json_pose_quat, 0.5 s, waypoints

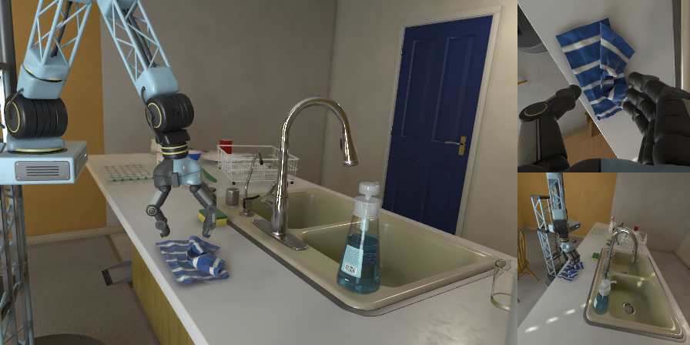R 460 -431 1005, 15 3 -99, 96 -23 14, 80, tips 0 -53 176, 30 50 178, 0 50 178, -30 50 178. Camera 341 -1307 1332, 32 93 -21, 95 -31 5
{"arm": {"position": [0.460, -0.431, 1.005], "rotation": [0.036, 0.780, 0.621, 0.066], "gripper": 0.080, "thumb": [0.000, -0.053, 0.176], "index": [0.030, 0.050, 0.178], "middle": [0.000, 0.050, 0.178], "ring": [-0.030, 0.050, 0.178]}}

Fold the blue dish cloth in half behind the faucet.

{"arm": {"position": [0.490, -0.415, 1.017], "rotation": [0.007, 0.936, 0.351, 0.024], "middle": [0.000, 0.051, 0.179]}}
